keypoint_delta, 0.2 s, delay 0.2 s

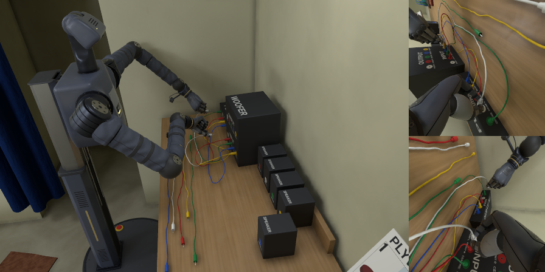R -44 811 1320, 71 71 0, 0 1 100, 1, tips 14 36 124, 16 58 126, 7 45 63, -10 43 56, -22 42 51. L -59 833 1629, 66 66 36, -24 -27 93, 1, tips 14 -36 125, 16 -58 127, 7 -45 65, -10 -42 58, -21 -41 53. Base. Camera 915, -4 53 85, 100 7 0

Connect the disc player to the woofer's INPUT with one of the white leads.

R518501517501500534496500524t502514495i502485495m500500500r500500500l501500501 L511501511509503478502501486t501492498i501509497m500500500r500500500l501500500 B500500500
